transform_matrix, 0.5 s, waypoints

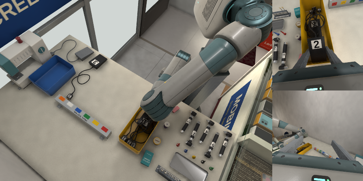R 659 -154 528, 3 99 -13, 99 -4 -14, 128. L 304 249 78, 32 38 -87, 76 -65 0, 69. Camera 553 672 966, -11 -47 -87, -99 11 6
right matrix: 0.143 0.989 0.026 0.659 0.129 -0.044 0.991 -0.154 0.981 -0.138 -0.134 0.528; gripper: 0.128
left matrix: 0.562 0.762 0.322 0.304 0.660 -0.648 0.381 0.249 0.499 -0.002 -0.867 0.078; gripper: 0.069

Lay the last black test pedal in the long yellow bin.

right matrix: 0.142 0.989 0.027 0.659 0.130 -0.045 0.991 -0.153 0.981 -0.137 -0.135 0.528
left matrix: 0.577 0.762 0.292 0.311 0.668 -0.647 0.368 0.258 0.469 -0.017 -0.883 0.084; gripper: 0.081
